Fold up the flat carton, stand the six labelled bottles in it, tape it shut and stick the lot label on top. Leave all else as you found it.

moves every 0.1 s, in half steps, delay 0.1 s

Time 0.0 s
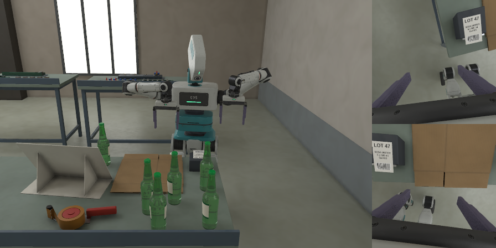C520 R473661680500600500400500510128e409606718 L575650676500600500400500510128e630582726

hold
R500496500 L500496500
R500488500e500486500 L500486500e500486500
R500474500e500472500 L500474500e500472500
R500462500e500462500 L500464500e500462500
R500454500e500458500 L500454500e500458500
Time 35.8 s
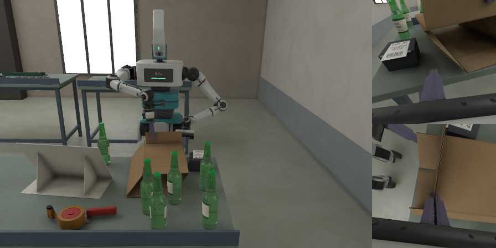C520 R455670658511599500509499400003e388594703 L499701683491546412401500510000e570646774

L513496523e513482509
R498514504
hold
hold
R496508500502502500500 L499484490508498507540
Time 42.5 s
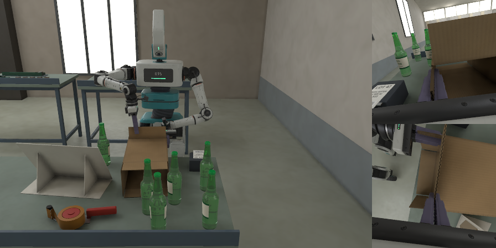C520 R430659656511599499509498400003e368588707 L475677650509512401400500491003e539656741

R514400497500502500500 L514406501524500504500e528470468
R514398497500502502500e524444500 L516402501528500504500e515470463
R516396495500502502500e530444500 L516400501530500504500e503468456
R516396495498502502500e532448502 L518400501532500504500e490462445
R516400493e536450502 L518404503534500502500e478456436
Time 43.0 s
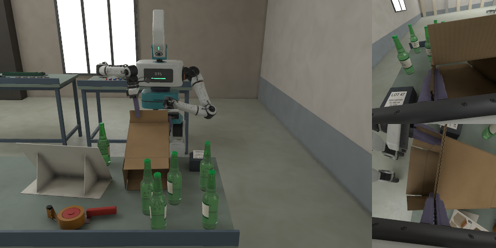C520 R434628654512599498506497400003e374573708 L479649652505546412400500494003e543646729

R517404491498502502500 L518406503536500502500e466448432
R517416491496502502500 L518418501536500502500
R516430493494502502500 L514432501534502504500e492416435
R516438493494502502500 L514438503536500502500e536366434
R521442491494500502500 L520440505544500501500e550342447
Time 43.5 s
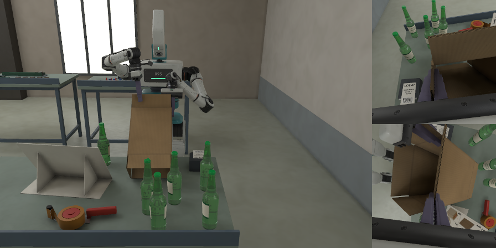C520 R439606652512599493504493400003e383562709 L483627653503576435400501496003e539622709

R523448491492500501500 L524444508552500503500e532350466
R525466492488502501500 L524460508556502504500e513380481
R523488491488502501500 L524478508556502502500e503402490
R521512491488502501500e504498498 L522500507556502502500e492420493
R520528493486502501500e484506499 L520512505554500502500e482434495
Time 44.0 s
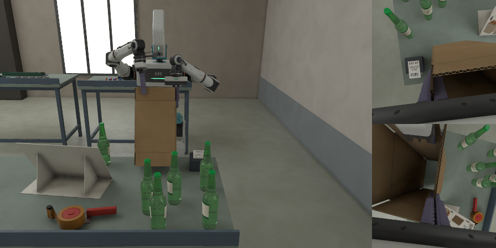C520 R445598649512598484501484401003e388558710 L489618655501598479400501499003e543594704

R514530495488502501500 L516516505542500501500e480452497
R510524497492500501500 L510512505528500500500e484466499
R504512498496500502500 L506506502514500501500e494484502
R504504498494500502500
hold
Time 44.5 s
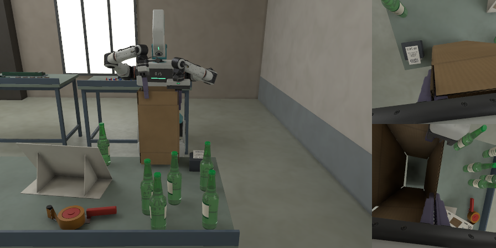C520 R448604649512597479500479402003e385560710 L492622655501600505400501501003e539582703

hold
B502500499
B511500493
B526500483
B540499474
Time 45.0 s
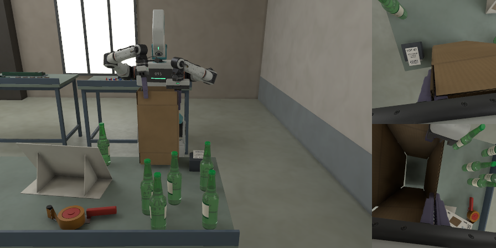C520 R446603647511597478498478402003e384560709 L491621653501600505400501502003e539582701

R496506490 B548498469
L496500500 B548498470
R498500500 B540499475
B525500484
L504496506
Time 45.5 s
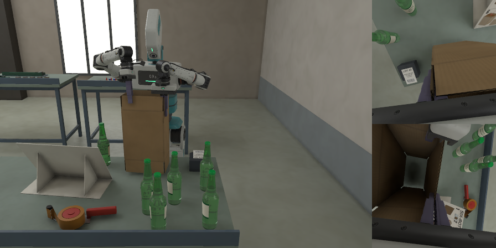C520 R428605623509597478488479403003e374560693 L473622625502600506401501513003e526582669

L504494508
hold
R500500498
hold
hold
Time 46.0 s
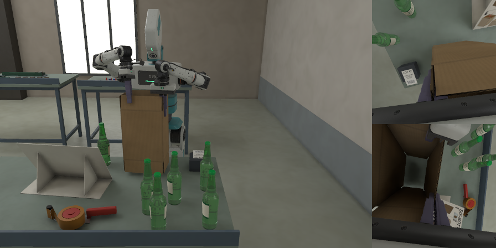C520 R428604623509597478488479403003e373560692 L473622625502600505401501513003e525582667

hold
hold
hold
R514500497500500500500 L514496497500500500500e510492503
R532500496 L532496496e527484509
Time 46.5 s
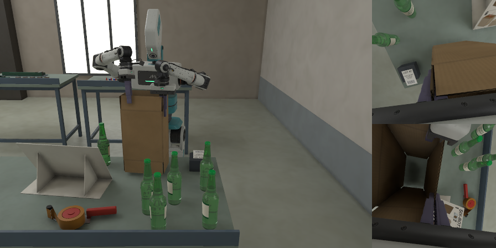C520 R429604623510597478488479403003e374560692 L474622624502600504401501513003e526581667

R554500493 L552498493e543478516
R568500490 L568498492e551474519
R576502490 L574498490e547470521
R570504490 L570502490e543478522
R546512493 L544510496e529492514
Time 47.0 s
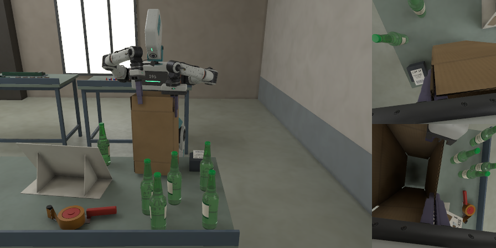C520 R445604621510597478487480403003e388560689 L490622622502600504401501513003e537576671

R520520497 L518518499e514502507
R504520498 L502516500
R498512500 L498510500
R500508500
hold
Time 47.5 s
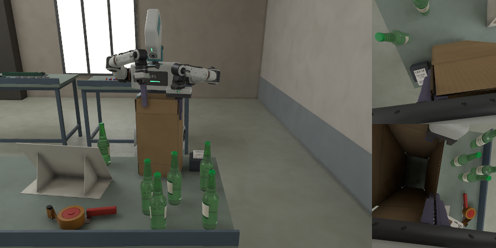C520 R449608621509597478487480403003e394562689 L494625622502600505401501514003e542576673

hold
hold
R500500500500500500500 L500496500500500500500
hold
hold
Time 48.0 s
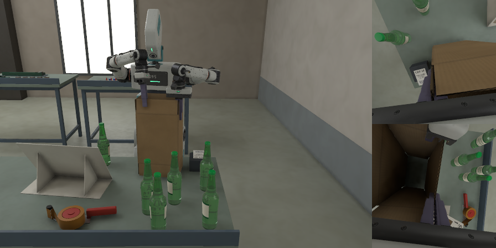C520 R449608620509597479487480403003e394562689 L494625622502600505401501514003e542576673

L500498500
R500500500500500500500 L500496500500500500500
hold
hold
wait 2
R500500500 L500496500
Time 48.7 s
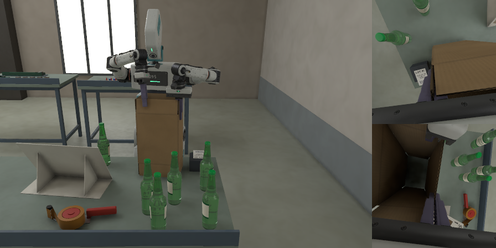C520 R449608620510597479487480403003e394562689 L494625622502600505401501514003e542576673

hold
hold
hold
R500500500500500500540 L500502500500500500527
R500500500500500500540
R500500500500500500540 L500502500
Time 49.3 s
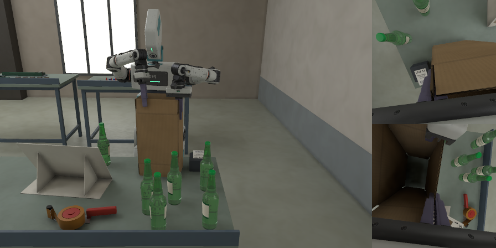C520 R449607620510597479487481403003e394562689 L494625622502600505401502514005e542576673

R500500500500500500540
R500500500500500500540
R500500500498500500540
R500500500498500500540
R500500498500500500521
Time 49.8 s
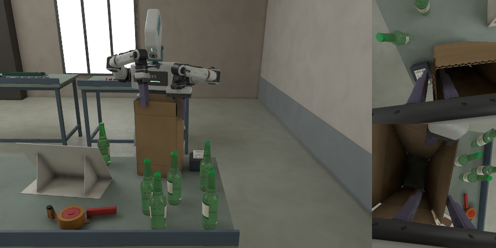C520 R449608621509597479487480403077e394562689 L494625622502600505401501514030e542576673

hold
R500492500498500500500 L500494500502498502500
R500480502 L498482500
R500458500498500500500 L498460504498498500500e498474506
R500438500 L501440512496500500500e505452516
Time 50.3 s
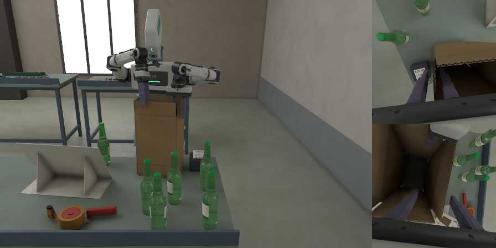C520 R449604620509597478487479403088e395561689 L494622622501600505401501513030e541575673

R487436517504498496500 L504432528490500501500e522444529
R468450536511498487500 L504436544486498503500e542460538
R445476551519498479500 L502448544486498503500e540476532
R431502564523496475500 L500462534490500503500e529484524
R433528564521498487500 L499480518
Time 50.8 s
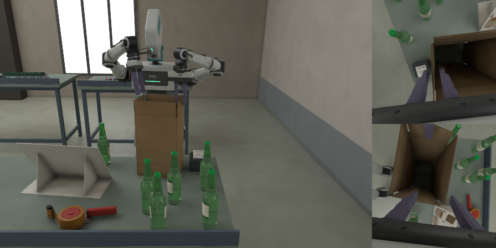C520 R441592629521597487487490401088e387556691 L495606631500600494401500512030e548564680

R447544553518500505500 L500492506498500500500
R470544536513498515500
R483536521507498518500
R491520511503500514500
hold
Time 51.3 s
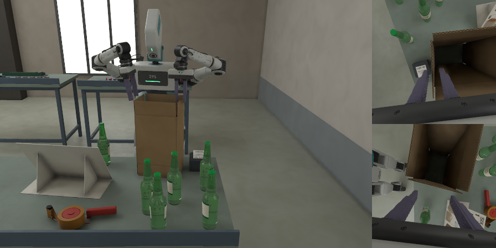C520 R430602640515599498488500401088e371561692 L495604632499600493401500512030e550563682

R500502500
hold
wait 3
R502500502
hold
hold
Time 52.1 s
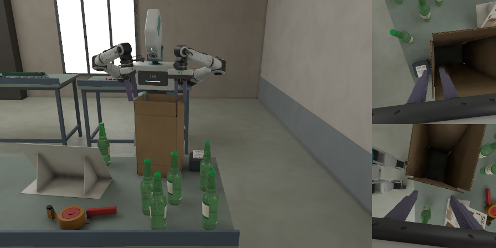C520 R430602640513599499488500401088e372561692 L495604632499600493401500512030e550563682

hold
R504504504500510500500 L503500490500510500500
R514510505500520500500 L501500480502518502500
R532512498500518500500e516494499 L481502487502516508500
R550510491500510500500 L458504498503512516500
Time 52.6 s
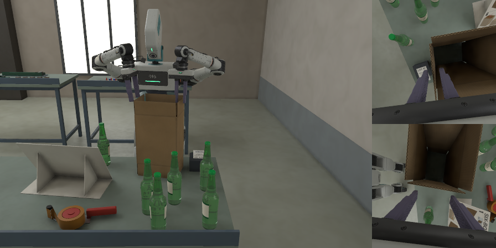C520 R433604641513599497479500402088e372561692 L495604630497600494402499520030e549563681

R557510489500504498500 L446508507503506520500
R559516489498500494500 L445514511503502520500
R555528487495500488500 L447530513505502520500
R545542489497500484500 L453544511505502520500
R534554492497500486500 L468554506503500516500
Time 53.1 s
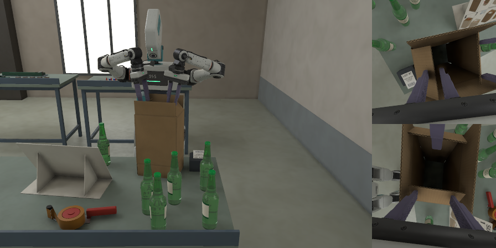C520 R447609638518598495476500403088e381562689 L482609632480598498405481525031e549567679

R522560495e490528493 L484560503502500508500
R508562498500500500500e494524494 L502566500502500500500e514522503
R494562498502500506500e494526494 L516570497500500494500
R478554499503500510500e492518496 L530558494497500490500
R470544504503500512500 L536542492497498486500
